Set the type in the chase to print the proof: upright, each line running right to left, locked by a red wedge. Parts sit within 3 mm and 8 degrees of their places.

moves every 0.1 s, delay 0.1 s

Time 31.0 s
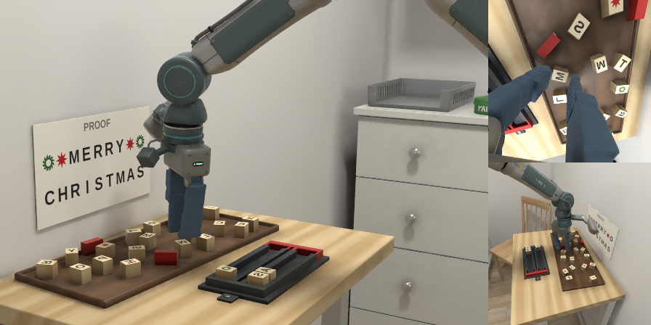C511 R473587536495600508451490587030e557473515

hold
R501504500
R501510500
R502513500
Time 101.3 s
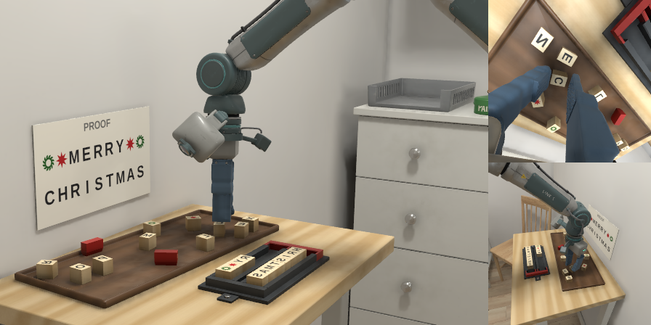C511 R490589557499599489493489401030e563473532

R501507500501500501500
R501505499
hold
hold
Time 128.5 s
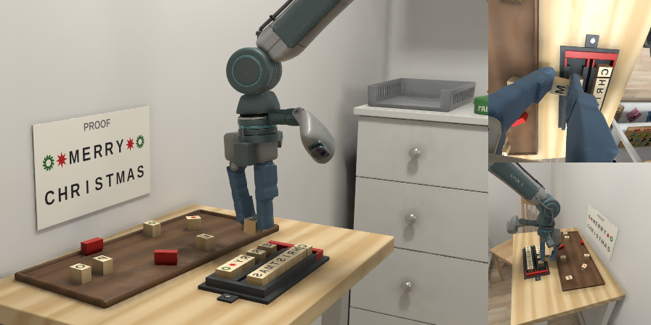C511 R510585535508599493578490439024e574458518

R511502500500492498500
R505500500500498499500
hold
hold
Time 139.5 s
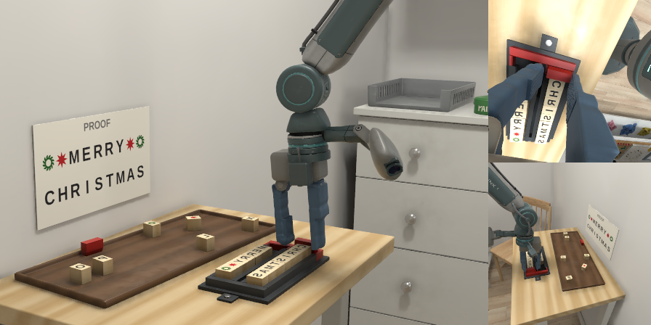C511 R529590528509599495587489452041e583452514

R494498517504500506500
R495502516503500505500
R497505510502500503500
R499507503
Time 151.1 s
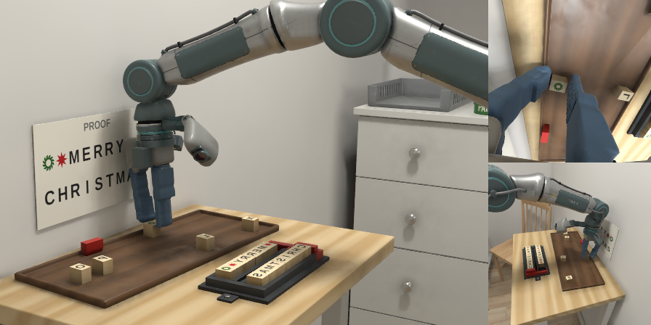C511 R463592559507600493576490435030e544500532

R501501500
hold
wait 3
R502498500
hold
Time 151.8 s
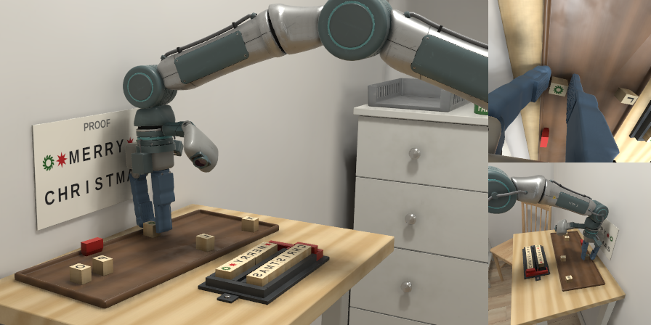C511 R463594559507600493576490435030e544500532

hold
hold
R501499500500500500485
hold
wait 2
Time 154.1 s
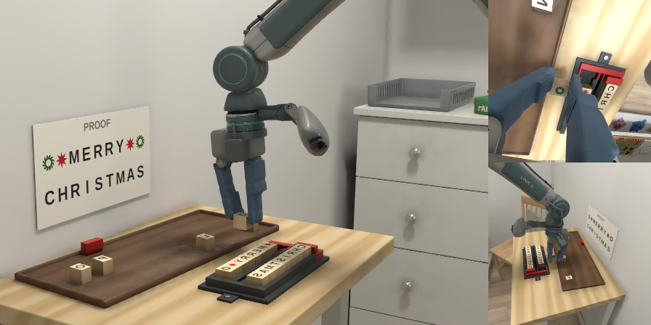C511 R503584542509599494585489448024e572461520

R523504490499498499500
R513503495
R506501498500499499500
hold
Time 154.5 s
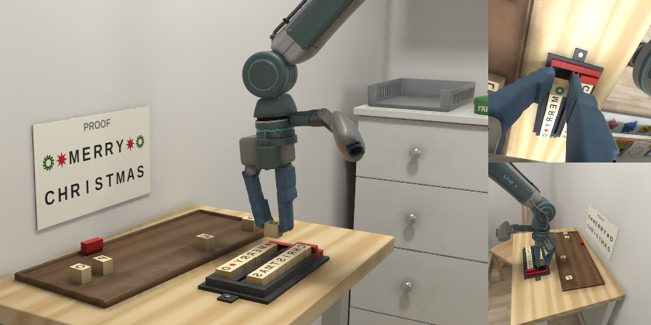C511 R517586536510599493587488452024e576457518

hold
R500498500
R500501500
R501507500
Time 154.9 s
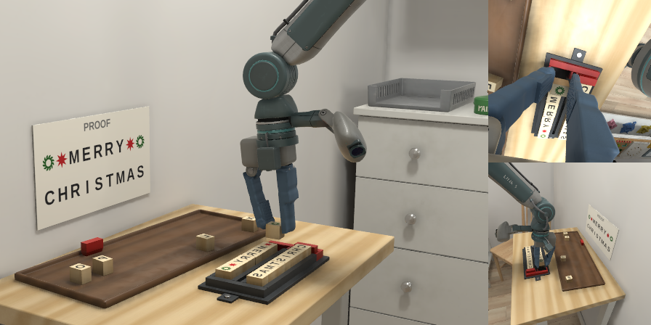C511 R517586536511599494587487453024e576457518

R501512500
R501511500
R500509500
R501507499
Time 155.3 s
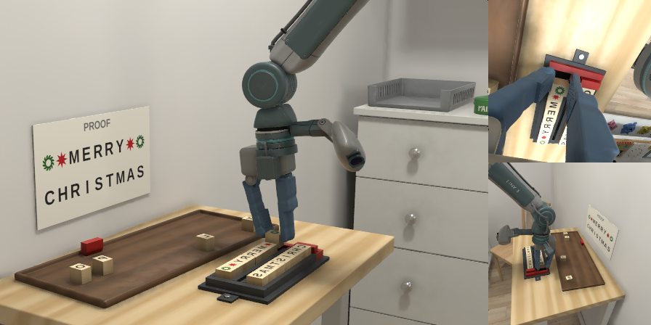C511 R517590536511599494587487453024e574459519

R500505498
R500502497
R500500498
R500500499
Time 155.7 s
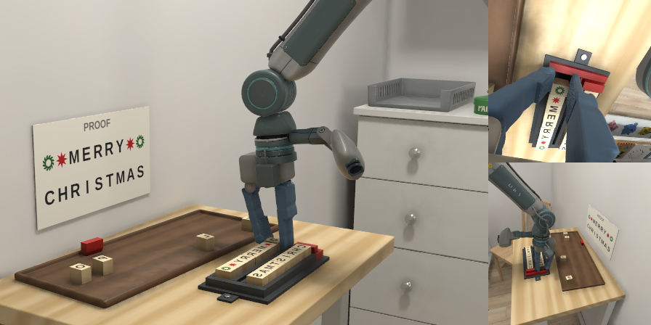C511 R516593535511599494587487452024e573460519

hold
hold
R501500499500500500517
hold
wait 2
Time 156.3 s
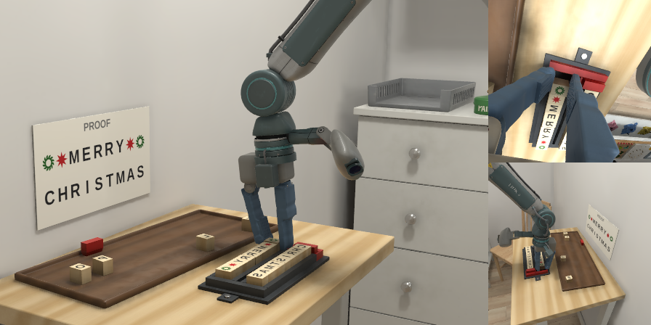C511 R516593535511599494587487452025e572460519

hold
hold
R501495499
R501485499
R498478500501499501500
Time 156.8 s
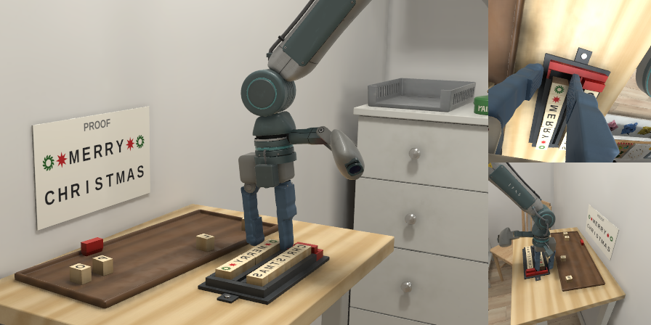C511 R516593535511599494587487452041e573460519

R495478501501497502500
R486485501502492503500
R474493502503485505500
R460499503506477508500
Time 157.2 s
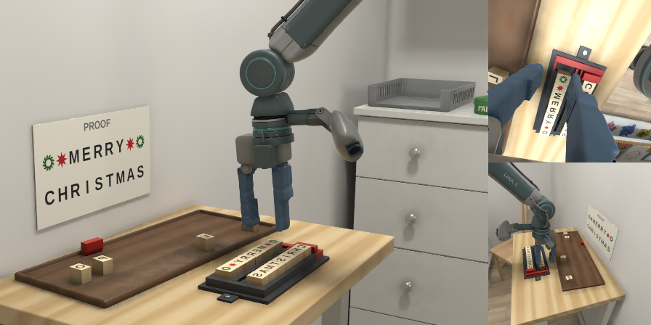C511 R513584535509600496590490457041e576457517

R447501505509470510500
R439500505512466510500
R436500505514465509500
R435499505515466508500
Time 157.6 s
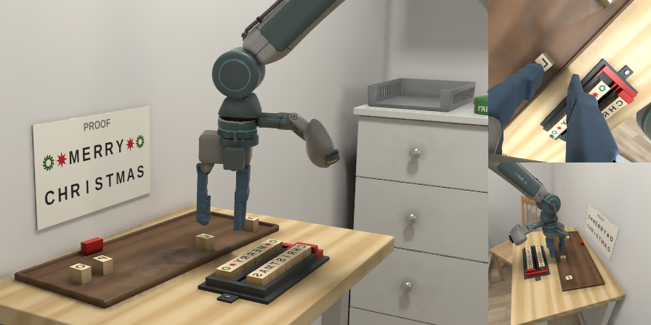C511 R496585536498600506599503490041e569462515

R435498505516466507500
R434497505518466505500
R434497505520467504500
R438498504520470503500
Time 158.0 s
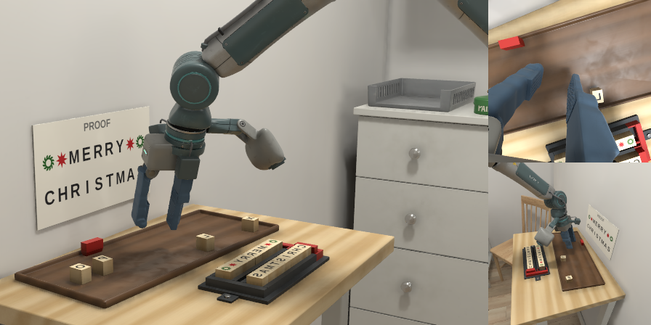C511 R464585538479595524588508547041e557472511

R446498504518474503500
R458498503514480502500
R472498502510487501500
R485498502506493501500
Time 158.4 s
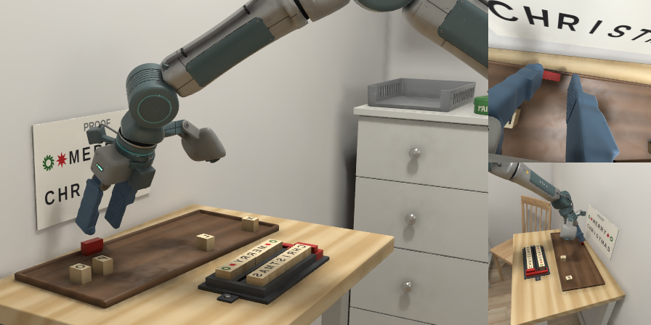C511 R441585539465587536564494577041e548484508

hold
hold
R502498500501500501500
R501499500
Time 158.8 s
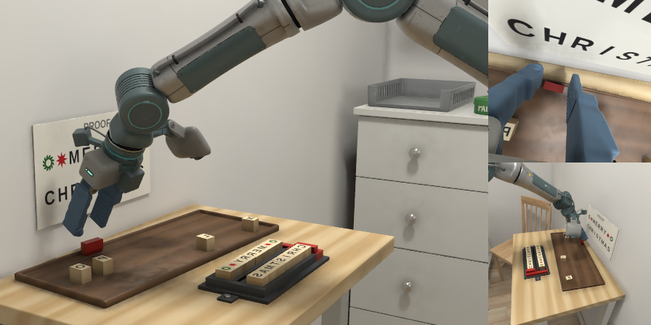C511 R437585540463585538559490580041e546486508

hold
hold
hold
R502504501
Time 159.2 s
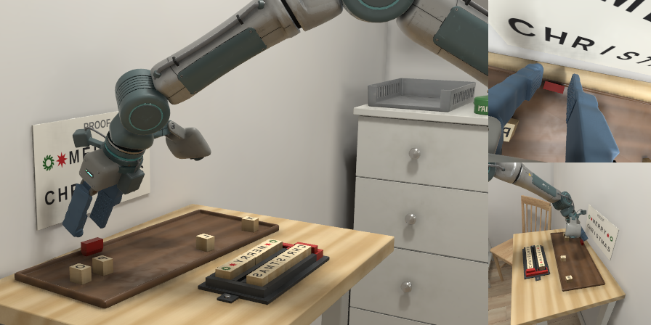C511 R437585540462584539559490580041e546486508

R502509501
R502512501
R501511500
R501508500
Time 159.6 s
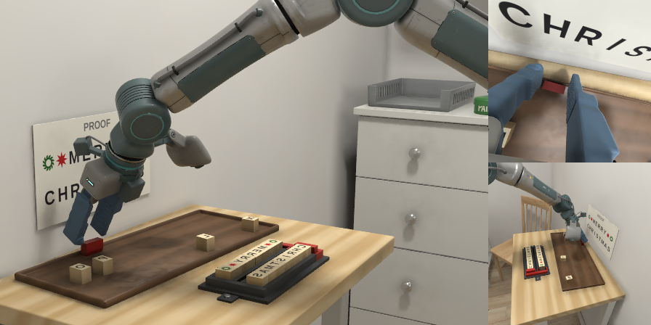C511 R437588540462584539559490580041e545488508

R501505500
hold
hold
hold
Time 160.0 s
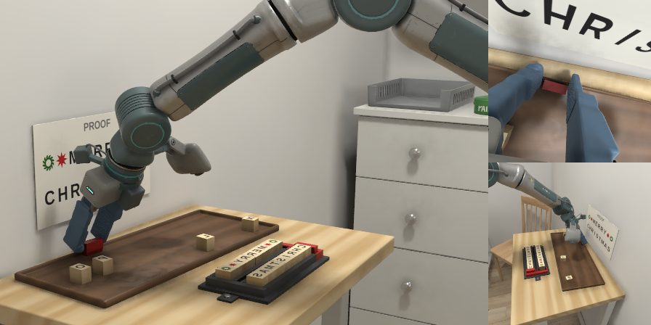C511 R437591540462584539559490580041e544489508

R502498500500500500485
hold
hold
hold
hold
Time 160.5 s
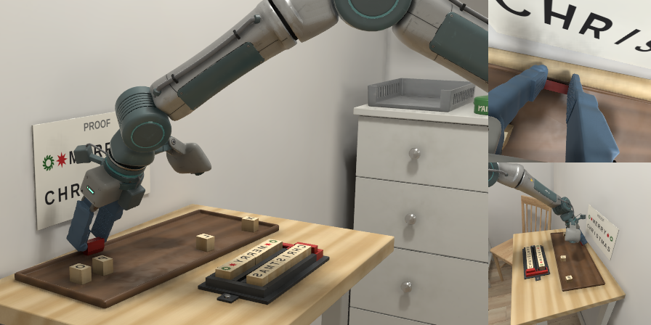C511 R437591540462584539559490580034e544489508

hold
R501493501
R501484500
R504477500499501500500
R508477500498503500500
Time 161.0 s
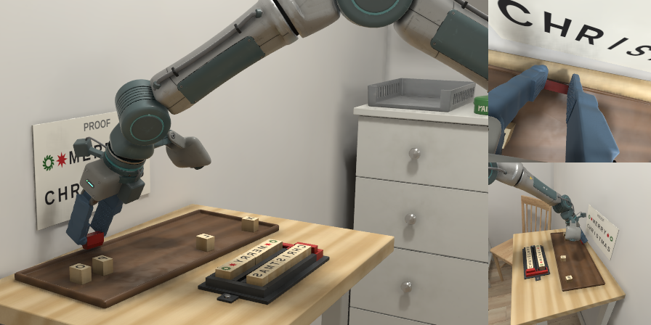C511 R437587540462584539559490580034e545488508

R518483501497508499500
R531491501495514498500
R547497501494522497500
R561499501493529496500
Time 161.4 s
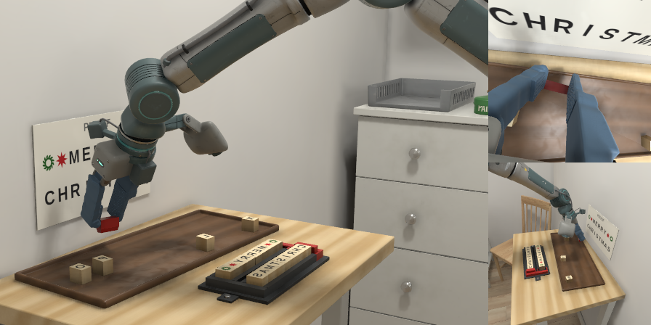C511 R446582540469587539570493571034e549481508

R569499500494533496500
R572499500495534496500
R572499499497535495500
R571499498499535495500
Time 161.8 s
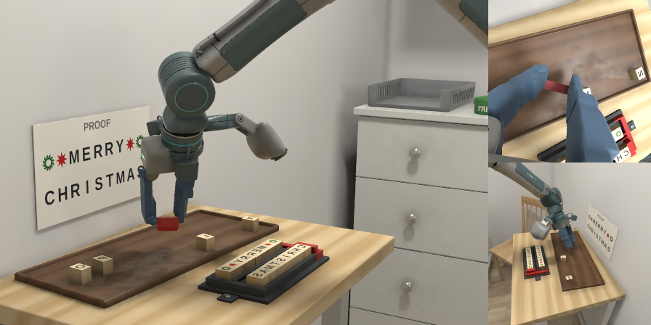C511 R475582540492591541595494531034e558471507

R570499497502535495500
R569499497505535496500
R564500498506533496500
R556502498506528496500
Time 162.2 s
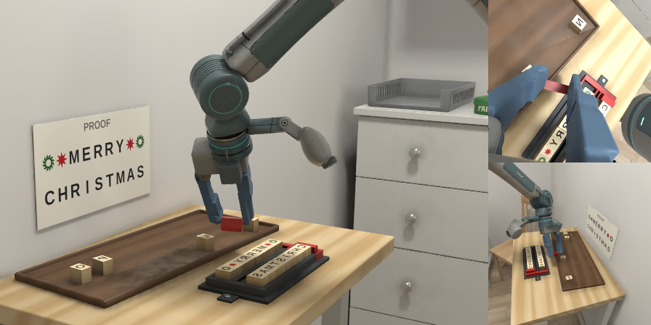C511 R503582539518589542598489481034e564464506

R543502498506521497500
R529503498505515498500
R517503499502508498500
R508501500500503499500
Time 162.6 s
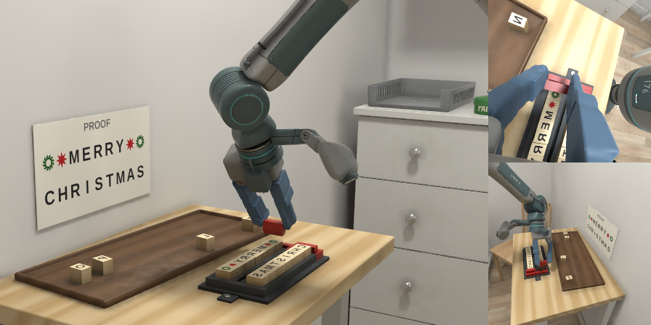C511 R518583538532585542589489455034e566463506

R503499501500501500500
hold
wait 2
R501503500
R500506500
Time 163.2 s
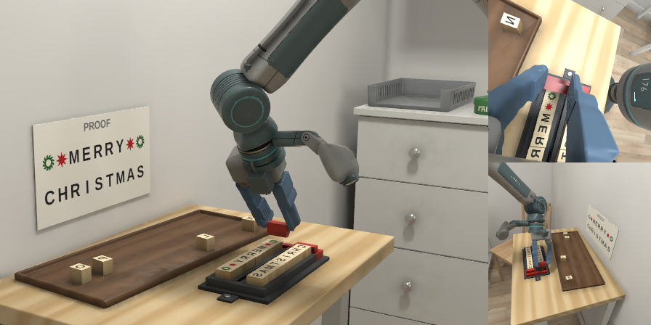C511 R520584539534585541587488453034e566463506

R501508500
R501508500
R501508500
R501507500
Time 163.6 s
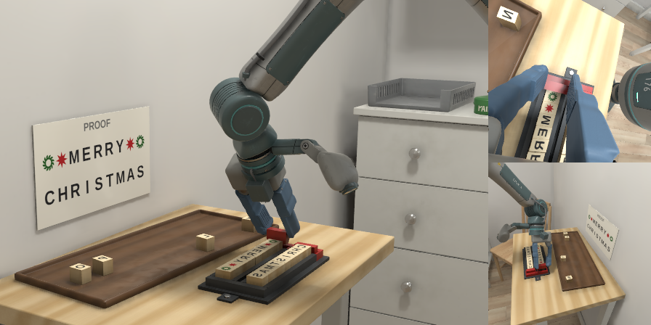C511 R520587539534585541587488453034e564465506

R501507500
R501509500
hold
hold
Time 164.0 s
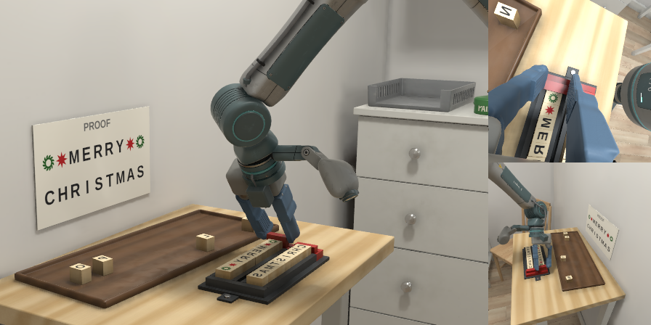C511 R520589539533585542587489452034e563466506

R501504500
hold
R501504500500500499510
R501504500500500499507
hold
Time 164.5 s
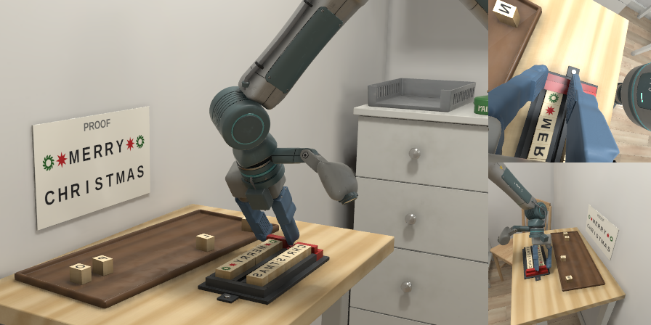C511 R520590539534584542587489452034e562466506

hold
R501498501
R501489501500500501500
R501479501500500502500
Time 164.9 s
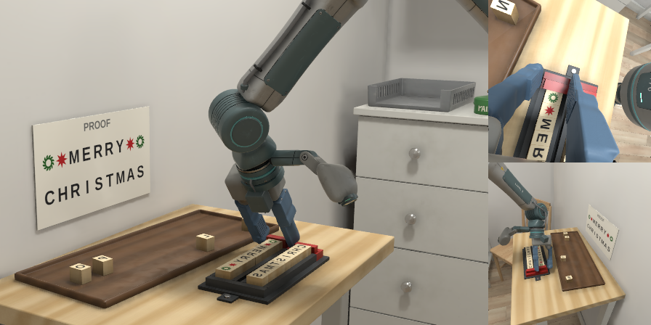C511 R520591538535584541587488452041e562467506

R497480503502500504500
R492489505504500506500
R488498506504500507500
R489502506503500506500
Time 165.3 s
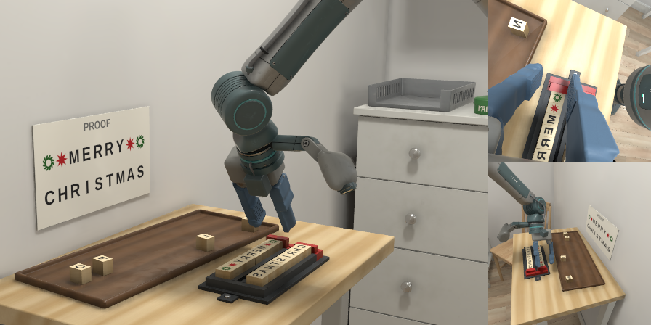C511 R517585540529585544588495452041e566463506

R494505504
R499507502
R501509501
R502509500
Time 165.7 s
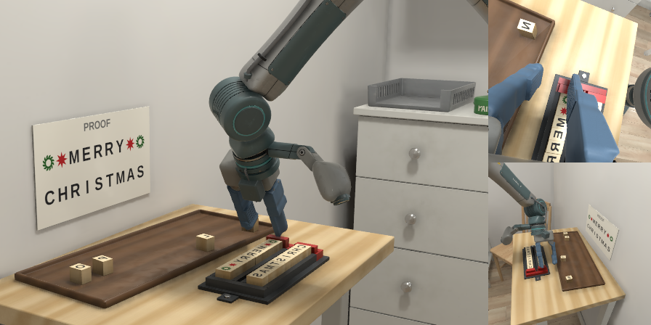C511 R515587541526585546588499452041e565464506

R502512500
R502514500
R502512500500500500500
hold
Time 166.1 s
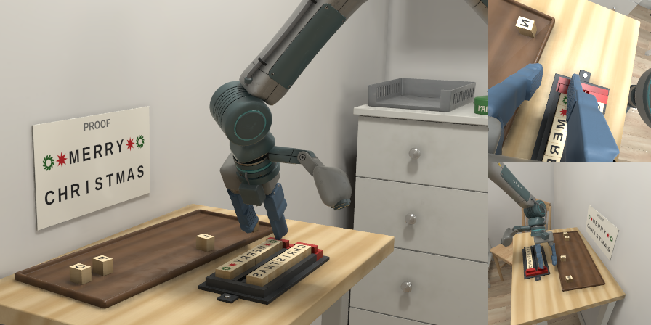C511 R515589541525585546588500452041e563465506

hold
R501496500
R502481500
R504472502499500501500
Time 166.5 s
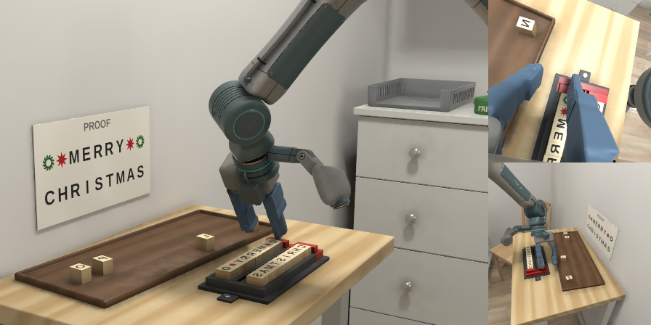C511 R514587541526585546588499452041e564465506

R507473504497500503500
R510479509492500505500
R514480514487500507500
R520475520481500511500
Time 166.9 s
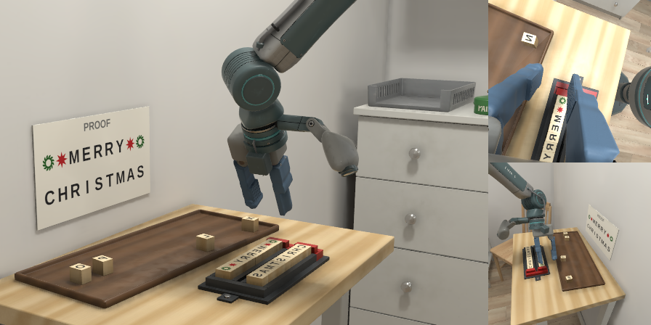C511 R517578543521589539588500452041e572458507

R523469523477500513500
R523469522478500512500
R518474518482500510500
R513482512488500507500
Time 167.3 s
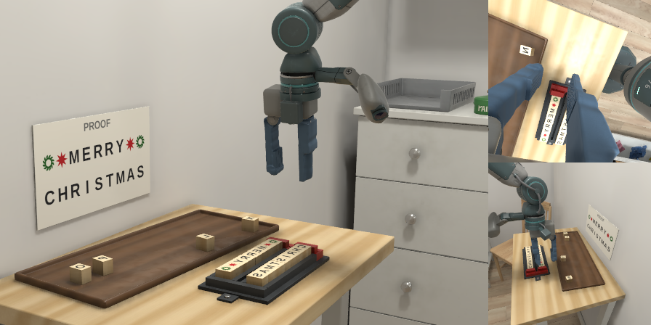C511 R526566553505599510588500452041e592448515

R508488508492500504500
R504494503496500502500
hold
hold
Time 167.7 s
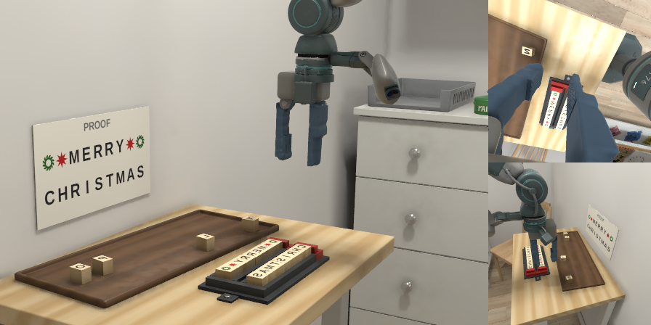C511 R528562556499600499588501452041e599446518

hold
hold
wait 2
R501500499
hold
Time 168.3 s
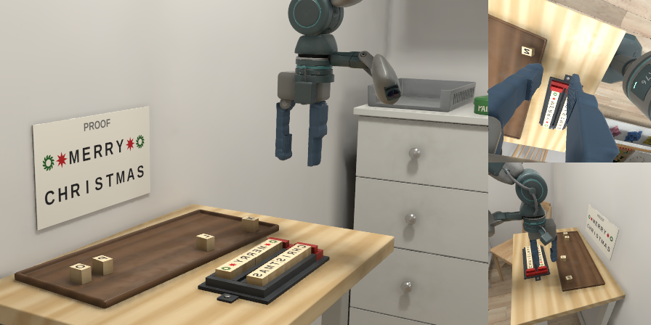C511 R528562556499600500588501452041e599446518

hold
hold
hold
hold
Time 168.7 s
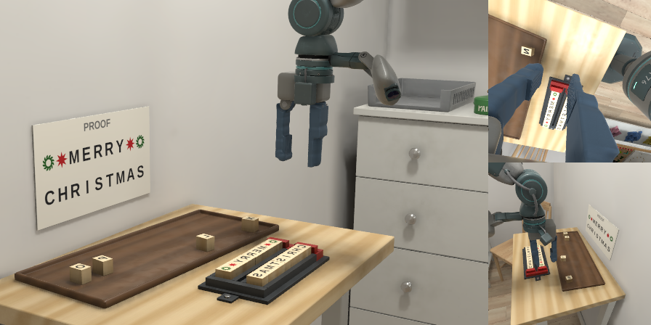C511 R528562556499600500588501452041e599446518

hold
hold
hold
hold
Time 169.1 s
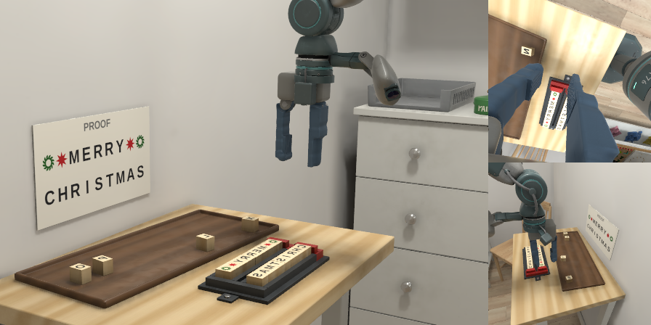C511 R528562556499600500588501452041e599446518

done
